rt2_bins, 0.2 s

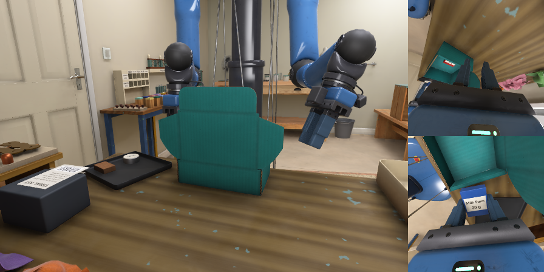R 472 -126 101, 5 -1 -100, 97 -22 6, 49. L 525 218 125, 23 -36 -91, 89 45 5, 28. Base. Camera 1119 135 288, -93 -27 -26, -27 96 -2

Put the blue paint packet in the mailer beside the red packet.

0 137 164 126 128 134 138 126 128 128 128 128 128 128 179 128 128 128
